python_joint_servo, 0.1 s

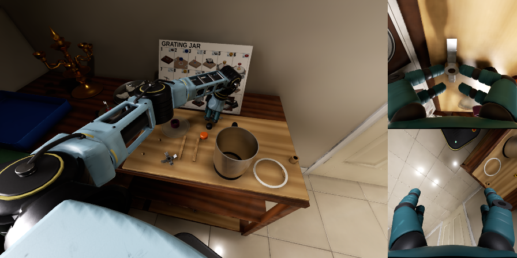R joints 155 60 -116 101 -53 115 161, 365 -300 380, 0 0 -100, 48 88 0, 112, tips 19 -66 131, 19 66 131, -19 66 131, -19 -66 131. L joints 78 20 -82 43 -111 96 -131, 595 266 12, -12 25 -96, -90 -44 0, 20, tips 19 17 109, 19 -19 109, -19 -18 109, -19 19 109. Torso joints 609. Base. Head 33 49. Camera 119 42 526, 55 36 -75, 54 -84 0
right.servo_j([2.709, 1.050, -2.021, 1.764, -0.929, 2.012, 2.806])
right.gripper.move(0.112)
right.move_thumb(0.019, -0.066, 0.131)
right.move_index(0.019, 0.066, 0.131)
right.move_middle(-0.019, 0.066, 0.131)
right.move_ring(-0.019, -0.066, 0.131)
left.servo_j([1.353, 0.352, -1.437, 0.756, -1.934, 1.674, -2.290])
left.gripper.move(0.020)
left.move_thumb(0.019, 0.017, 0.109)
left.move_index(0.019, -0.019, 0.109)
left.move_middle(-0.019, -0.018, 0.109)
left.move_ring(-0.019, 0.019, 0.109)
torso.move(0.609)
base.move(0.000, 0.000, 0.000)
head.move(0.573, 0.851)

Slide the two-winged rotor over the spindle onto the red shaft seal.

left.servo_j([1.353, 0.350, -1.438, 0.753, -1.934, 1.673, -2.291])
left.gripper.move(0.004)
left.move_thumb(0.019, 0.015, 0.107)
left.move_index(0.019, -0.016, 0.107)
left.move_middle(-0.019, -0.015, 0.107)
left.move_ring(-0.019, 0.016, 0.107)
